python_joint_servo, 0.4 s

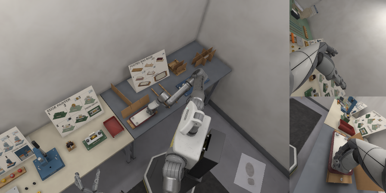R joints 7 79 -57 132 25 -30 31, 393 -302 45, -2 0 -100, 72 70 -1, 13, tips 16 35 134, 25 63 135, 6 65 135, -11 46 60. L joints -21 56 29 134 64 -18 103, 508 450 488, 56 -81 17, -82 -57 2, 104, tips 9 10 133, 25 -112 135, 7 -113 135, -11 -113 131. Torso joints 807. Base. Camera 146 596 1735, 19 -51 -84, -91 -41 4
right.servo_j([0.119, 1.374, -0.997, 2.298, 0.431, -0.529, 0.547])
right.gripper.move(0.013)
right.move_thumb(0.016, 0.035, 0.134)
right.move_index(0.025, 0.063, 0.135)
right.move_middle(0.006, 0.065, 0.135)
right.move_ring(-0.011, 0.046, 0.060)
left.servo_j([-0.359, 0.983, 0.507, 2.338, 1.123, -0.306, 1.792])
left.gripper.move(0.104)
left.move_thumb(0.009, 0.010, 0.133)
left.move_index(0.025, -0.112, 0.135)
left.move_middle(0.007, -0.113, 0.135)
left.move_ring(-0.011, -0.113, 0.131)
torso.move(0.807)
base.move(0.000, 0.000, 0.000)

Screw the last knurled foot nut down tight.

right.servo_j([-0.171, 0.930, -0.705, 2.364, -0.074, -1.258, 1.192])
right.gripper.move(0.000)
right.move_thumb(0.016, 0.046, 0.131)
right.move_index(0.025, 0.058, 0.133)
right.move_middle(0.006, 0.060, 0.133)
left.servo_j([-0.354, 0.980, 0.503, 2.337, 1.120, -0.308, 1.793])
